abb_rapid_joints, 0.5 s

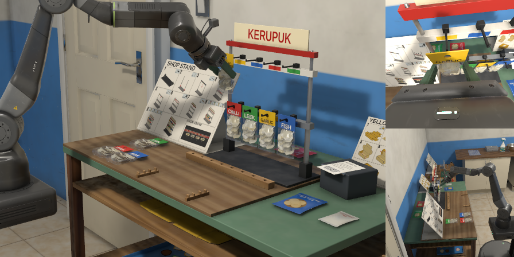R joints 32 32 60 32 48 -44, 662 -335 305, 76 -1 -65, -1 -100 0, 63. Torso joints 392. Base. Camera -591 -1712 617, 61 75 -26, 78 -63 1
MoveAbsJ [31.7,31.7,59.7,31.7,48.3,-44.1], vmax, fine, tool0;
g_MoveTo 63.3;
Set_torso [391.7];
Set_base [0.0,0.0,0.0];

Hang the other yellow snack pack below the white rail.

MoveAbsJ [29.9,35.0,54.9,28.8,49.6,-40.2], vmax, fine, tool0;
g_MoveTo 58.5;
Set_base [0.0,-0.1,0.0];
